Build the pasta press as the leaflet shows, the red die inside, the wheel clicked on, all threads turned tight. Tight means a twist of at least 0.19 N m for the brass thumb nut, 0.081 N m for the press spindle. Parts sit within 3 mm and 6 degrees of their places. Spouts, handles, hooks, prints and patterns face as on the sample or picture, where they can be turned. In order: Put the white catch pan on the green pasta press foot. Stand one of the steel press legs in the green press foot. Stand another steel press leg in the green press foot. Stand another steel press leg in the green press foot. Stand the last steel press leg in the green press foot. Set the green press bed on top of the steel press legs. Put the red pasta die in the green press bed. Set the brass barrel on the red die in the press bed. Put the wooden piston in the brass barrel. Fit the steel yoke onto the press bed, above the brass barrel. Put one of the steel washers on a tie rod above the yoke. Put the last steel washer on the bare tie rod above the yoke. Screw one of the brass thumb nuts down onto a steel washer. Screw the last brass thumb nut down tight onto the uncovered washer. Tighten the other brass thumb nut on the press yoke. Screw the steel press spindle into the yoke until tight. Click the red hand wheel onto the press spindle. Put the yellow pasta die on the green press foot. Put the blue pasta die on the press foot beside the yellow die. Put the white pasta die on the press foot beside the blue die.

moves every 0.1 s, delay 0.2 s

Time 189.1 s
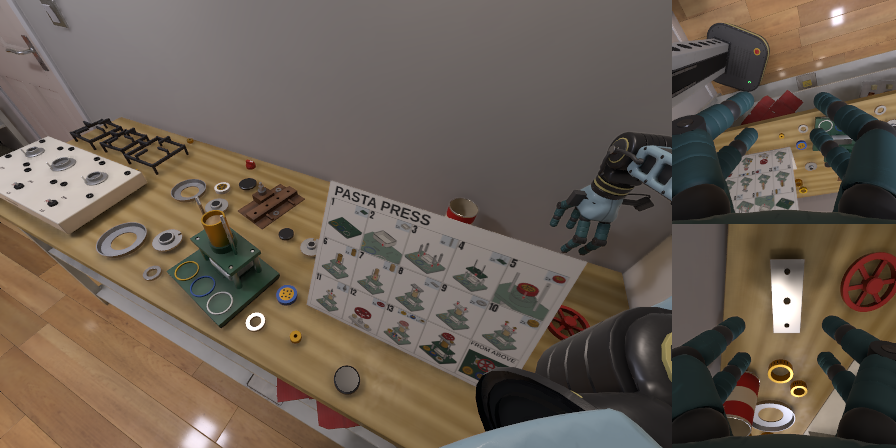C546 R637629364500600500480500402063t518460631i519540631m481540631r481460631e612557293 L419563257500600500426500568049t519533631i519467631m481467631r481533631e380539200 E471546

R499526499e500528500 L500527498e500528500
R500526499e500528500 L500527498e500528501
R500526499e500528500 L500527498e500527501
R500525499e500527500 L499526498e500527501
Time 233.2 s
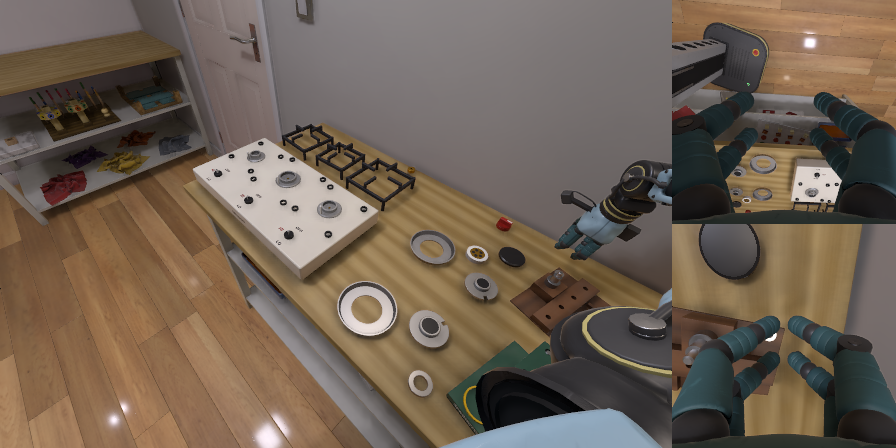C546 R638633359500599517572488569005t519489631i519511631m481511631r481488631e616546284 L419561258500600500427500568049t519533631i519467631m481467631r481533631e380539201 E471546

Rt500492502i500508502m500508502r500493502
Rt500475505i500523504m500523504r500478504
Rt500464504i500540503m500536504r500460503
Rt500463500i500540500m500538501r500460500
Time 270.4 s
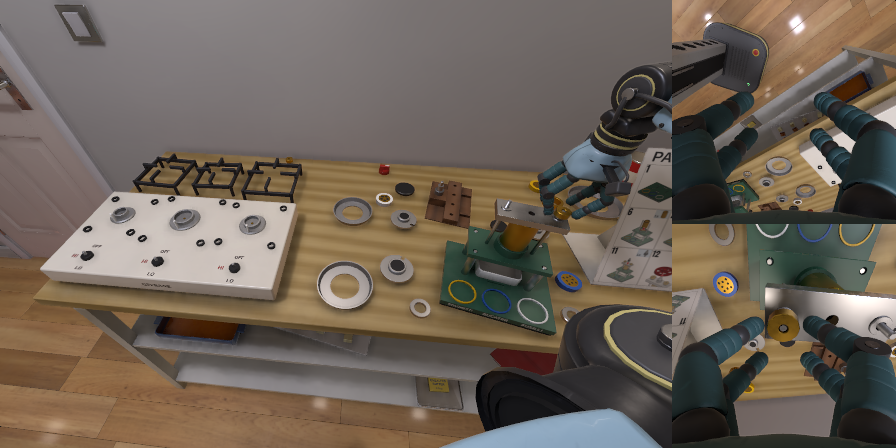C546 R609595354500600508400500504031t518476631i519524631m481523631r481477631e618544274 L419561257500600500426500568049t519533631i519467631m481467631r481533631e380539200 E471546

R491499493500430500500
R492499491500431500500e500503501
R494499490501431500500e501506499
R496499489501431500500
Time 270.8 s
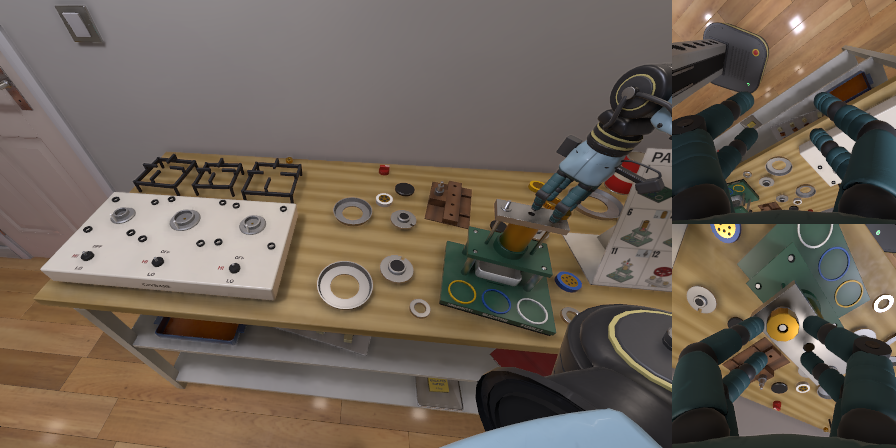C546 R606596353494600505430500429031t518476631i519524631m481523631r481476631e618545274 L419562258500600500426500568049t519533631i519467631m481467631r481533631e380539200 E471546

R499499488500430500500
R501499488500430500500
R503499489500431500500
R504499490500431500500e500502501
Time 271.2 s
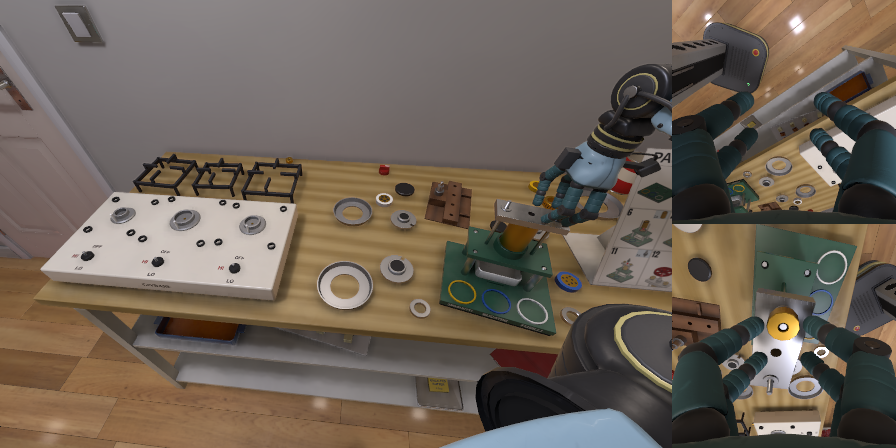C546 R604596350492600500505500400031t518476631i519524631m481523631r481476631e618546274 L419562257500600500426500568049t519533631i519467631m481467631r481533631e380539200 E471546

R506499490500431500500e500504502
R508500492500430500500e500504502
R509499494500431500500e500502501
R510499496500431499500e500501501
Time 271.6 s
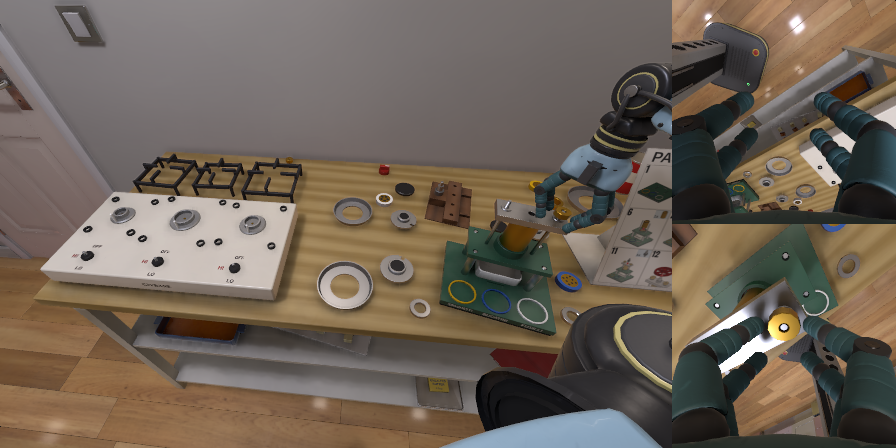C546 R606595346495600494577500436031t518476631i519524631m481523631r481476631e618546274 L419561258500600500427500568049t519533631i519467631m481467631r481533631e380539200 E471546

R510499498500431499500e500501501
R510500499500430500500
R509500501500430500500
R509499503500431500500
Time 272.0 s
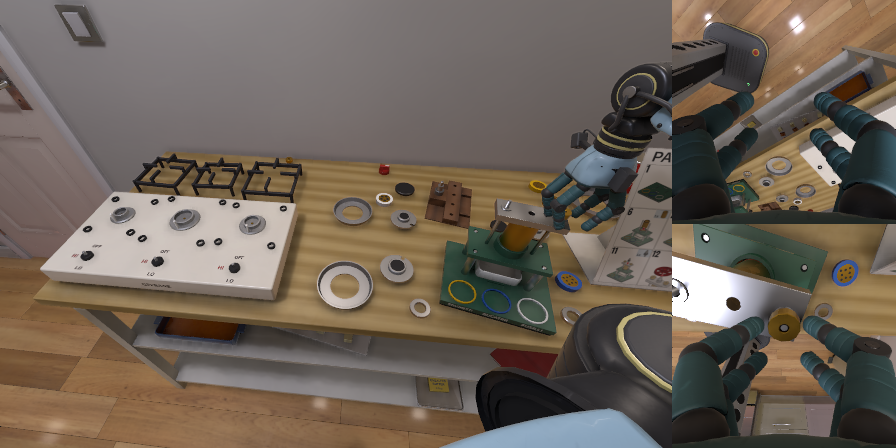C546 R609595346502600492599500514031t518476631i519524631m481523631r481476631e618547274 L419561258500600500427500568049t519533631i519467631m481467631r481533631e380539200 E471546

R507499506500431500500t500505500i500495500m500495500r500505500e500501501
R506499508500431500500e500503502
R504499508500434500500t500505500i500495500m500495500r500505500e500503502
R502499505500453499500i500498500m500498500r500502500
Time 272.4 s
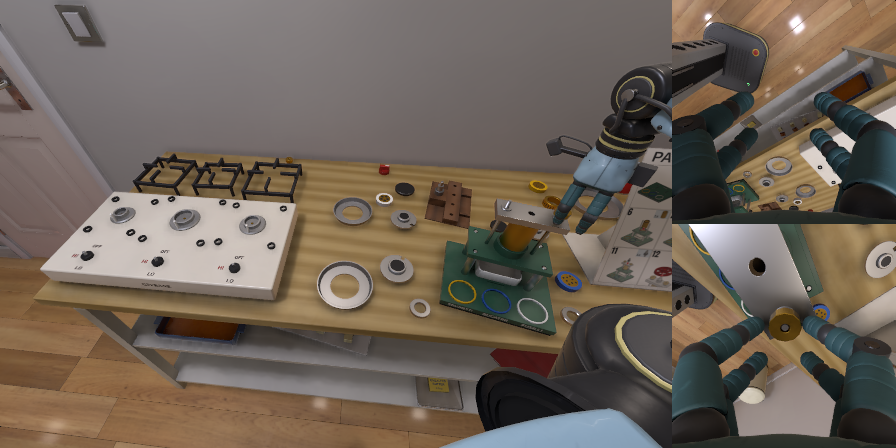C546 R613595347507600495557500582027t518478631i519522631m481521631r481478631e618547274 L419561258500600500426500568049t519533631i519467631m481467631r481533631e380539200 E471546

Rt500512496i500482493m500483493r500518493
Rt500522489i500466482m500467482r500533482
Rt500527485i500459473m500463475r500537475
Rt500523488i500464478m500478486r500522485
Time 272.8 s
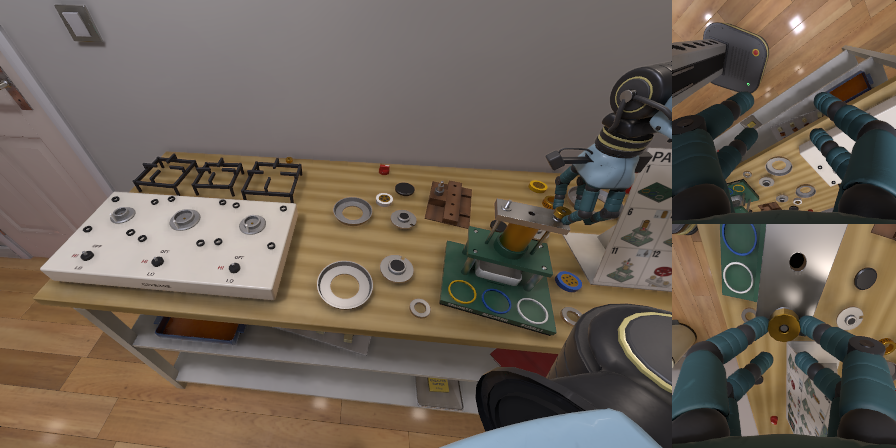C546 R613595350509600499509500600020t518482631i519518631m481510628r481490628e618547274 L419561258500600500426500568049t519533631i519467631m481467631r481533631e380539200 E471546

Rt500520490i500467481m500482488r500519488
Rt500519491i500468483m500483490r500517490
Rt500518492i500469484m500484491r500516491
R500497498
Ri500470484m500485491r500516491
Rr500515491
Rt500518493i500471485m500485492
Rt500517493
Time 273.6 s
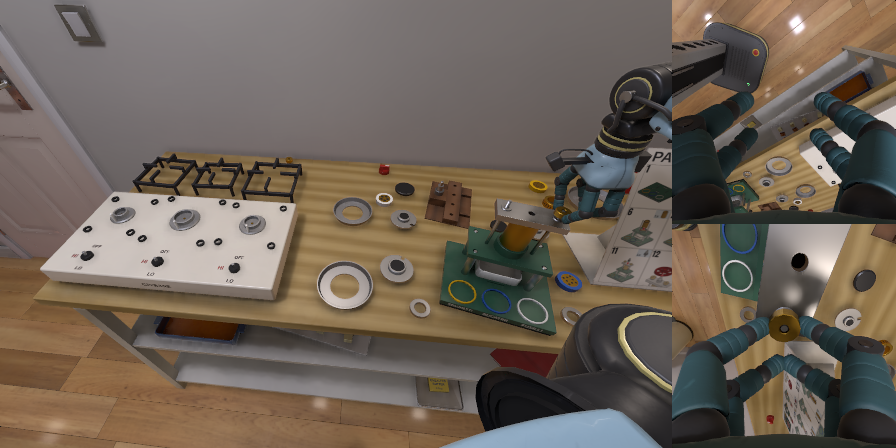C546 R613595349509600499509500600018t518483630i519518631m481505626r481495626e618547274 L419561257500600500426500568049t519533631i519467631m481467631r481533631e380539200 E471546

Rm500486492
R499498497500512501500i500472486r500514492
R498498493500534501500
R497498491500554500500t500516493i500473486m500487493r500513493
R495498490500565500500e500501501
R493498490500568500500i500473487e500502501
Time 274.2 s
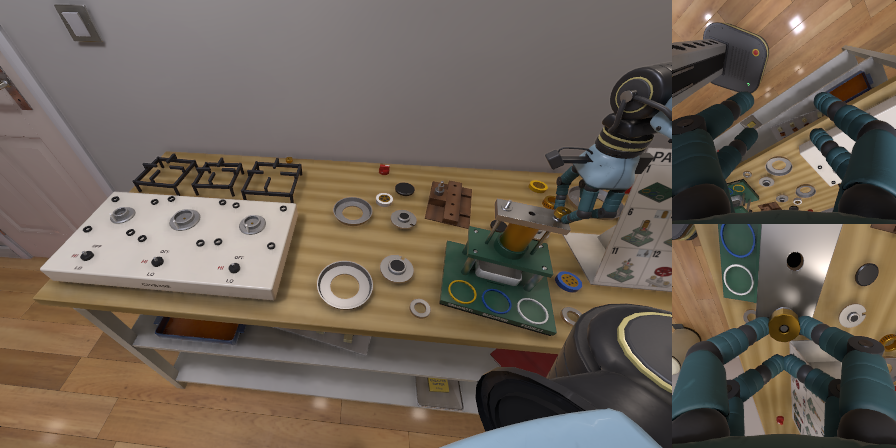C546 R613596348508600497531500595018t518483630i519518631m481505626r481495626e618546274 L419561257500600500426500568049t519533631i519467631m481467631r481533631e380539200 E471546

R492498492501569500500e500501501
R491498493501569500500
R490498495500570500500
R489498497500570500500e500501500
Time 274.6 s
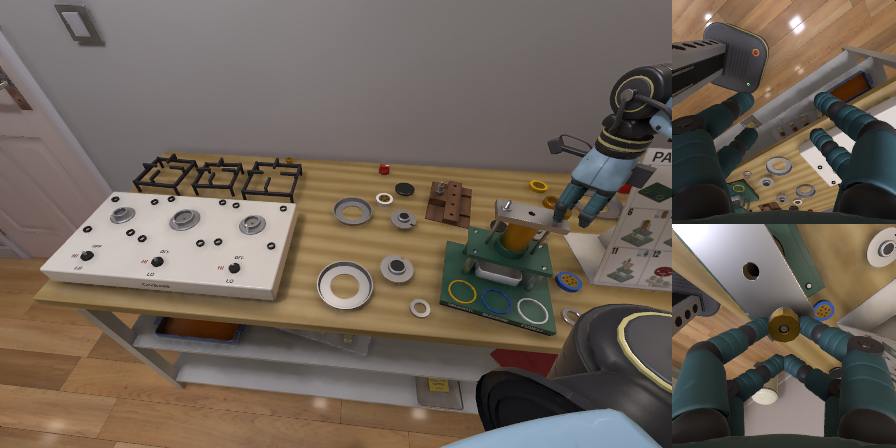C546 R611596346504600493590500544019t518483630i519518631m481505626r481494626e618546274 L419561257500600500426500568049t519533631i519467631m481467631r481533631e380539200 E471546

R489498500500570500500e500502501
R490498502501569500500e500501500
R491498503501569500500e500499499
R492498505501569500500e500499499
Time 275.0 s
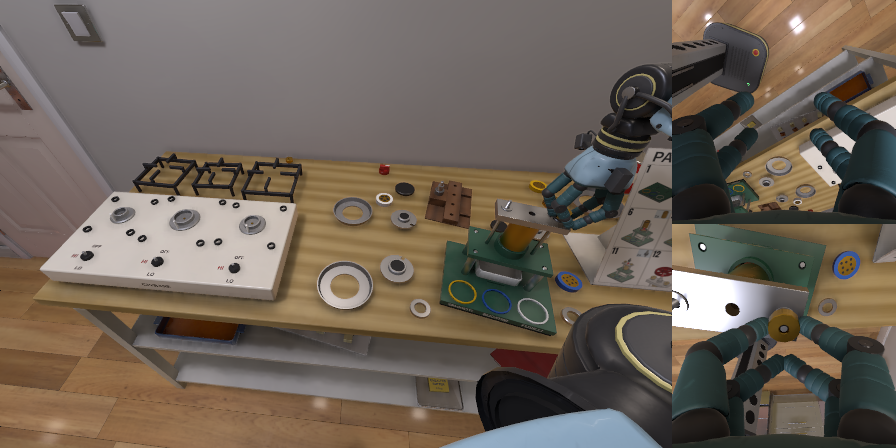C546 R607596346497600492593499463019t518483630i519518631m481505626r481494626e618546274 L419561257500600500426500568049t519533631i519467631m481467631r481533631e380539200 E471546

R494498507500570500500e500500500
R495498508501570500500
R497498508501569500500
R499497508501569500500
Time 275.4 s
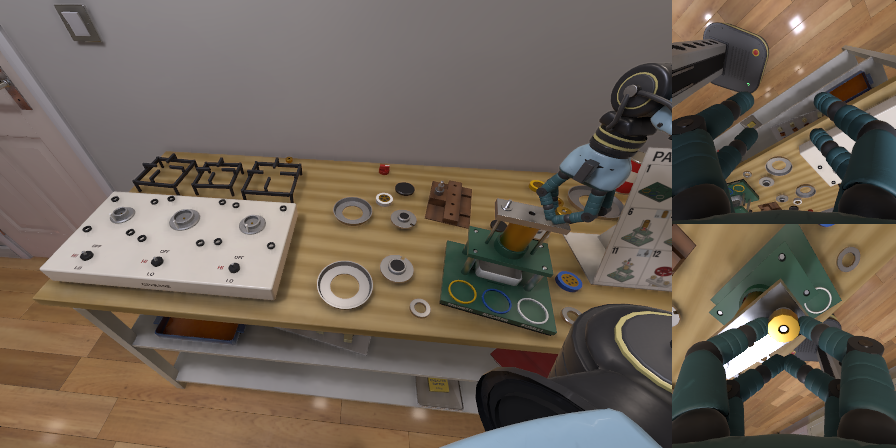C546 R605596348493600497535500406019t518482630i519517631m481505626r481494626e618546274 L419561257500600500427500568049t519533631i519467631m481467631r481533631e380539200 E471546

R502497508501569500500e500498499
R504498508500570500500e500499499
R505498506500570500500e500499499
R507498505500569500500e500498499
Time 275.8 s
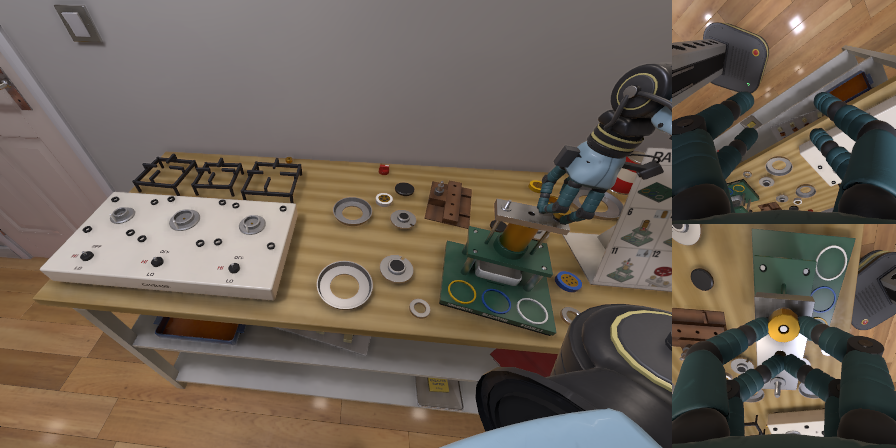C546 R605596352493600504455500411019t518482630i519518631m481505626r481494626e618545273 L418561257500600500427500568049t519533631i519467631m481467631r481533631e379539200 E471546

R508498503501569500500
R509498501500569500500
R510498499500570500500
R510498497500570500500e499497501
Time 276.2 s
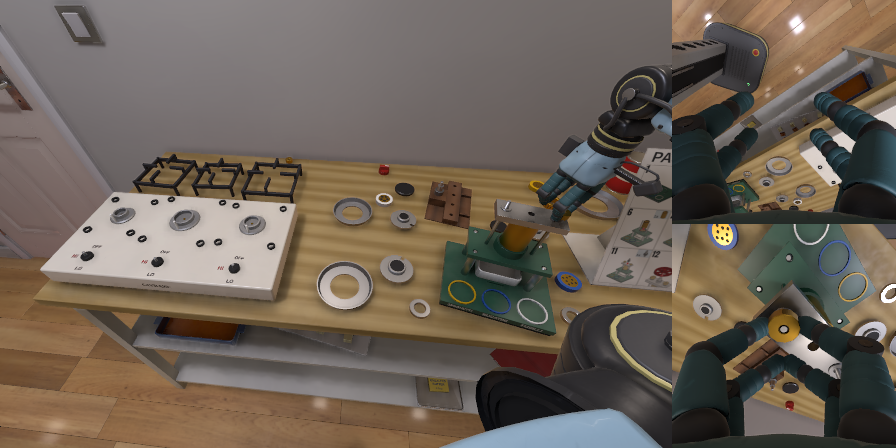C546 R607596354498600508404500472018t518482630i519517630m481505626r481494626e618544273 L418562257500600500426500568049t519533631i519467631m481467631r481533631e379539200 E471546

R509498495500569500500e499497501
R508498493500569500500t500509497i500485494m500493496r500507496e499497502
R507498492500569500500t500501500i500501500m500499500r500499500e499496502
R505497492500557499500t500498500i500502500m500502500r500498500e500499500
